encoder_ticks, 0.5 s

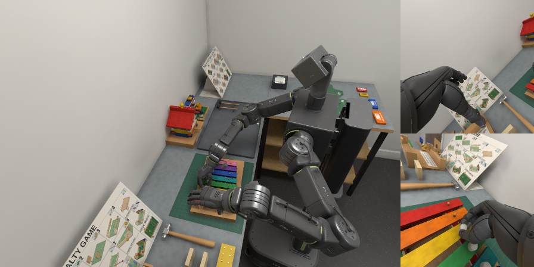R joints 67 -14 -92 69 51 -49 53, 427 289 866, -20 20 -96, 73 68 -1, 9, tips 13 28 104, 21 49 105, 6 49 105, -8 36 47, -18 35 42. L joints 105 128 -68 112 109 -69 -14, 280 552 1179, 35 0 -94, -94 0 -35, 81, tips 13 10 103, 18 -89 104, 3 -90 105, -11 -90 102, -24 -88 86. Torso joints 719. Base. Camera 65 919 1845, 38 -65 -66, -89 -45 -7
2815,1890,1004,2828,2632,1491,2652,9,13,28,104,21,49,105,6,49,105,-8,36,47,-18,35,42,3243,3505,1271,3328,3287,1264,1885,81,13,10,103,18,-89,104,3,-90,105,-11,-90,102,-24,-88,86,719,0,0,2048

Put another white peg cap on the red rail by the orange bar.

2815,1890,1004,2828,2632,1491,2652,19,13,21,104,20,53,105,6,53,105,-8,37,47,-18,35,42,3243,3505,1271,3328,3287,1264,1885,81,13,10,103,18,-89,104,3,-90,105,-11,-90,102,-24,-88,86,719,0,0,2048
